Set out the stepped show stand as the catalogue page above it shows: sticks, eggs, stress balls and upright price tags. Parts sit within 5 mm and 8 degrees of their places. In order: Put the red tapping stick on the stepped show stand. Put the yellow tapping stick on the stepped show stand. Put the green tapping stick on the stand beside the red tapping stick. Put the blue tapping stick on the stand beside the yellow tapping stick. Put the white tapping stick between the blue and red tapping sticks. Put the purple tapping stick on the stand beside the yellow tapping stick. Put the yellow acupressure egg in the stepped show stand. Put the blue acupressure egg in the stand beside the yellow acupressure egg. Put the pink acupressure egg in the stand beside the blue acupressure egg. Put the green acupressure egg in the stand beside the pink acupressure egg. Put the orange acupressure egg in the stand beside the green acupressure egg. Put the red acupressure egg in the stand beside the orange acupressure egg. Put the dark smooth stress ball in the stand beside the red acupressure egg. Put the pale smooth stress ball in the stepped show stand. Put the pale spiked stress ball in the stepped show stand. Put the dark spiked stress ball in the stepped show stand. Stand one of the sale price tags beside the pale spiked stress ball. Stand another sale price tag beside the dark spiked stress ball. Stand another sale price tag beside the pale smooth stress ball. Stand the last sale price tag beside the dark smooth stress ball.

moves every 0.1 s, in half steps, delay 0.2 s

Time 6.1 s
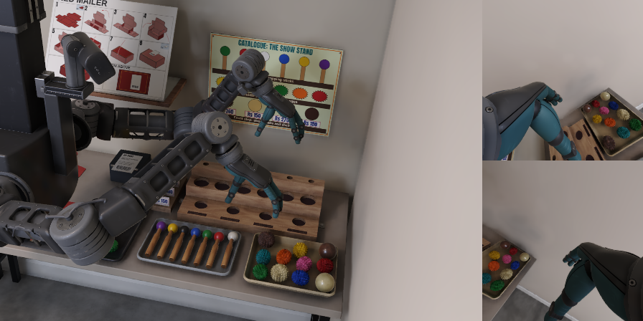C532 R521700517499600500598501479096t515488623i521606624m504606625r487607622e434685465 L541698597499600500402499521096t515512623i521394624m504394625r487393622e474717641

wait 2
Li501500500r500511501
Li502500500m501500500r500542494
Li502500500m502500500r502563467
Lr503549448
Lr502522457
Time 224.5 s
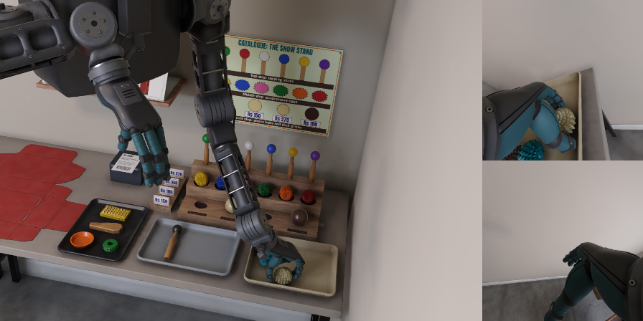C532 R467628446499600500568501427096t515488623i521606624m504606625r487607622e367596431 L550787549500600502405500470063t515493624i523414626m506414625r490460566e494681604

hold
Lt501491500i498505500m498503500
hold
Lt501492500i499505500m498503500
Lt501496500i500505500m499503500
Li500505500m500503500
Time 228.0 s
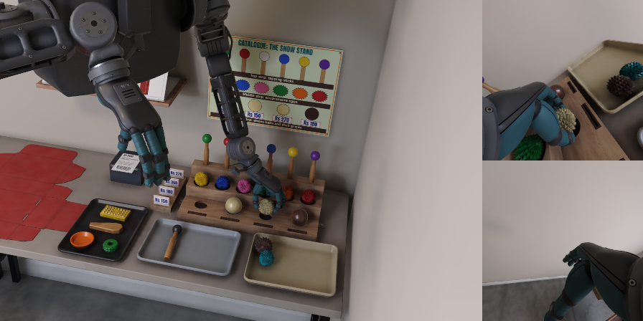C532 R467628446499600501568501427096t515488623i521606624m504606625r487607622e366596431 L540777619499600501402499521048t516484625i521421626m504421626r490460566e489650656

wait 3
L500508500
L501516498
L501520498
L501518498
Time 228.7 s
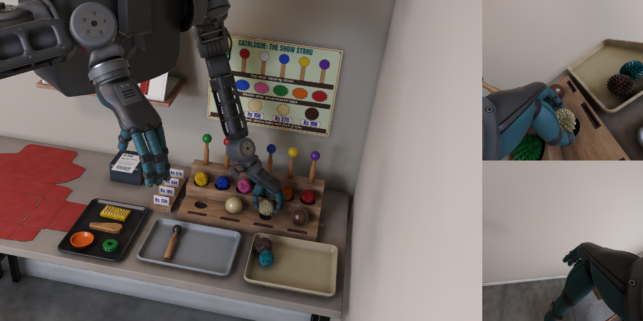C532 R467628446499600501568501427096t515488623i521606624m504606625r487607622e366596431 L540778619500600501402499521048t516484625i521421626m504421626r490460566e489650656

hold
L500504500
hold
hold
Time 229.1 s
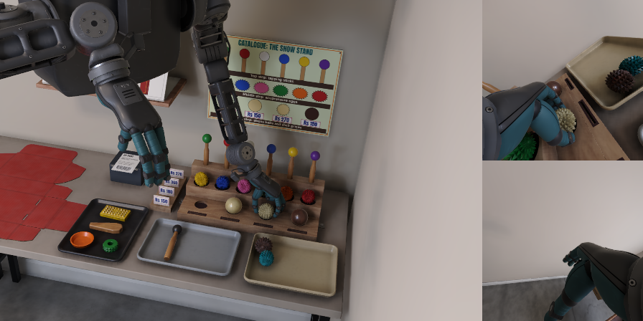C532 R467628446499600500568501427096t515488623i521606624m504606625r487607622e366596431 L540781619499600501402499521048t516484625i521421626m504421626r490460566e488653654

Lt500496500i500502500
Lt500499500i500501500m500501500
Lt500501500i500499500m500499500
Lt500503500i500497500m500496500
Lt500505500i500495500m500494500
L500500500t499507500i501494500m501495500
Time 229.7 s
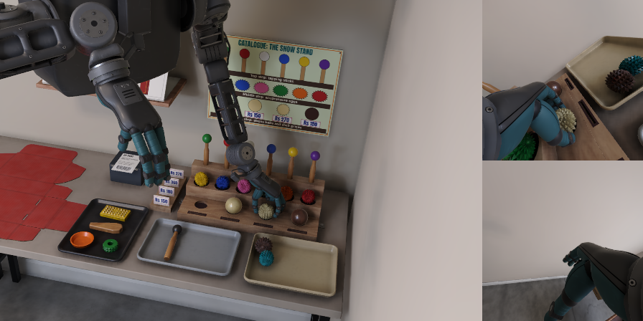C532 R467628446499600500568501427096t515488623i521606624m504606625r487607622e366596431 L540781619500600501402499521050t517486625i521420626m504420626r490460566e488653654

Lt499505499i502496499m502497499
hold
Lm501500500
Li501500500m501500500
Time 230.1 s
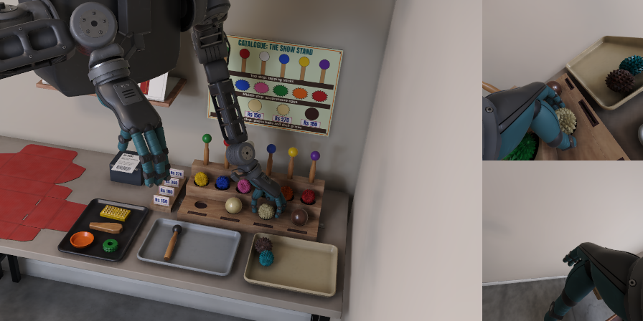C532 R467628446499600501568501427096t515488623i521606624m504606625r487607622e366596431 L540781619500600501402499521062t516492625i522415626m505415625r490460566e488653654

L500498500
L500488500
L500474500
L500450494
L498434480500498500500
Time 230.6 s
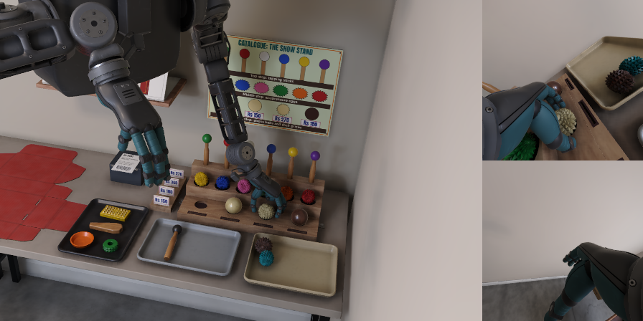C532 R467628446499600500568501427096t515488623i521606624m504606625r487607622e366596431 L540780619500600501402499521063t516492624i524414625m506415625r490460566e488652654

L495444456502488501500
L491468440504476502500
L492486438506466502500
L495494450507462503500e484538476
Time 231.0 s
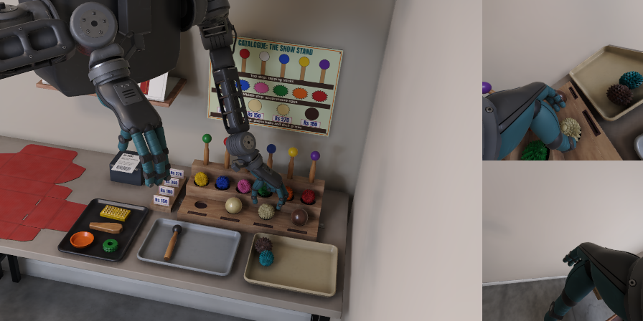C532 R468628446499600501568501427096t515488623i521606624m504606625r487607622e366596431 L540769613499600502401499516063t516492624i524414625m506415625r490460566e493645659

L497496460509462504500
L499498461509462504500
L500496459507462503500
L500496459508462501500
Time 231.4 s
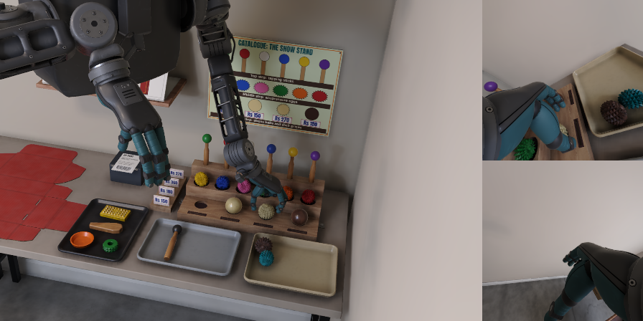C532 R467628446499600500568501427096t515488623i521606624m504606625r487607622e367596431 L539767604497600506400497493063t516492624i524414625m506415625r490460566e491651655

L498496458508464501500
L500496459508464501500
L499498461507462503500e466552436
L501498461507462503500e454554424
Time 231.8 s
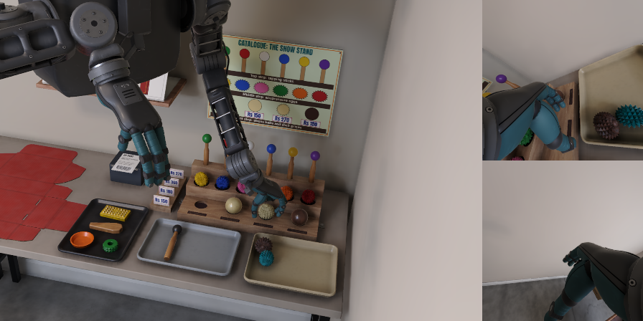C532 R467628446499600500568501427096t515488623i521606624m504606625r487607622e367596431 L538767596493599511406497467063t516492624i524414625m506415625r490460566e487661647

L497498460507462503500e453552415
L499498461510462502500e472544417
L500506463508464501500
L501516468506470502500
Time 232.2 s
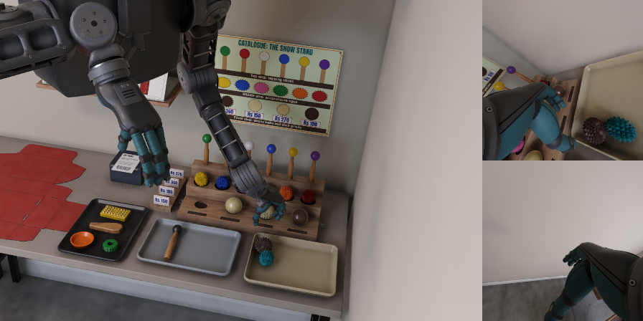C532 R467628446499600500568501427096t515488623i521606624m504606625r487607622e367596431 L538766588488598513418498443063t516492624i524414625m506415625r490460566e479671632

L498524480504480502500
L498526488504490502500
hold
L501506498
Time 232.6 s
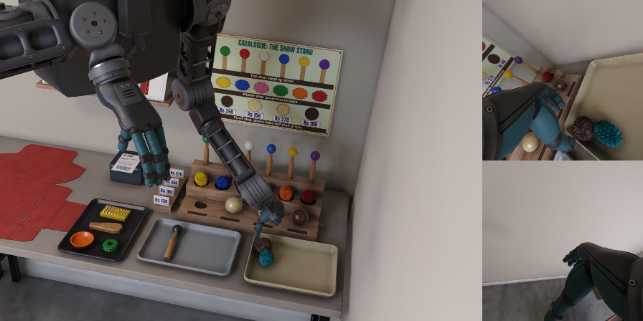C532 R467628446499600500568501427096t515488623i521606624m504606625r487607622e367596431 L537769582484598514432499427063t516492624i524414625m506415625r490460566e478677619

hold
hold
hold
L502510501
L502524501
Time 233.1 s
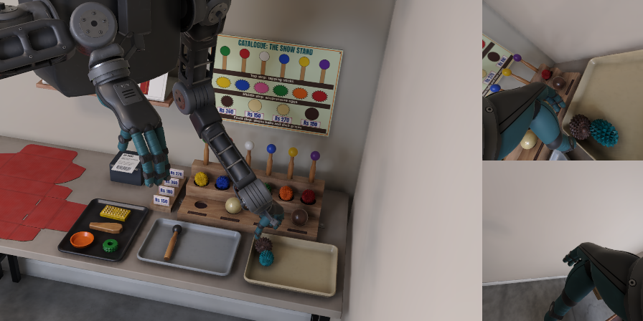C532 R467628446499600500568501427096t515488623i521606624m504606625r487607622e366596431 L537771581483597515432500426063t516492624i524414625m506415625r490460566e479678617

L501542498
L501554498
L501554498
L503544499
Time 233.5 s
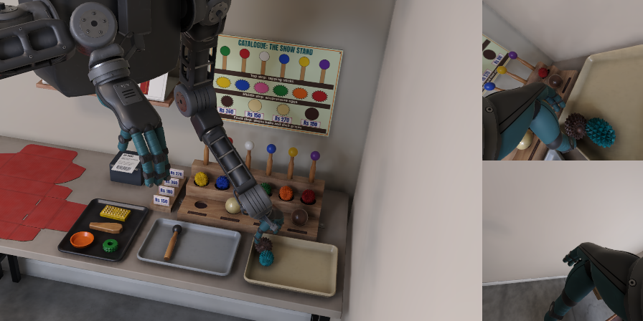C532 R467628446499600500568501427096t515488623i521606624m504606625r487607622e366596431 L537778581483597515432500426063t516492624i524414625m506415625r490460566e481679613

L500532500498500499500
L499524502
L500514500
L501506498
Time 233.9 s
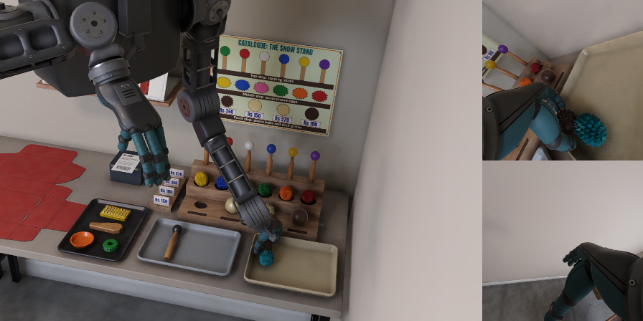C532 R467628446499600500568501427096t515488623i521606624m504606625r487607622e367596431 L537786581484597515432500426063t516492624i524414625m506415625r490460566e483680609

hold
hold
hold
Lt501491500i498505500m498503500
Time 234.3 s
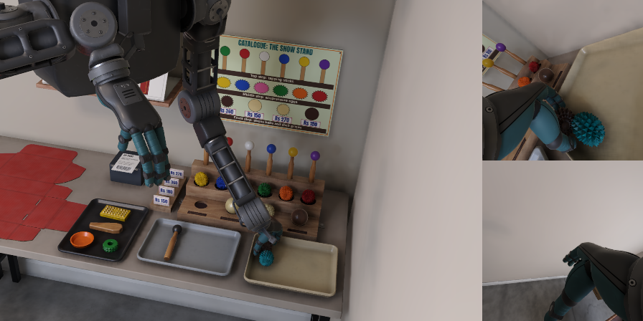C532 R467628446499600501568501427096t515488623i521606624m504606625r487607622e367596431 L538786581484598515432500426063t516492624i524414625m506415625r490460566e483680608

hold
Lt501492500i498504500
Lt500496500i499504500m499503500
Lt500496500
Lt500493500i500505500m500503501
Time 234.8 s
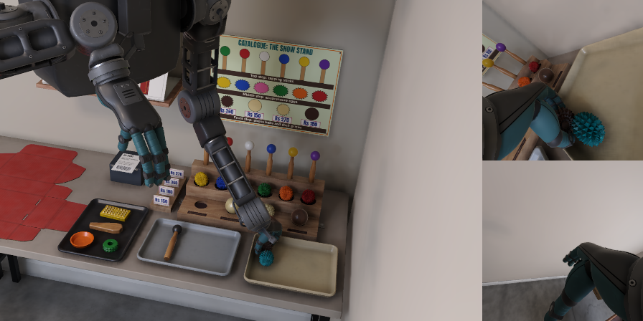C532 R467628446499600501568501427096t515488623i521606624m504606625r487607622e366596431 L538786581484598515432500426051t517484624i522419625m504417625r490460566e483680608

Lt500492500
Lt500492499m500503500
Lt500493500m500504500
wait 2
L500490500
L497474501
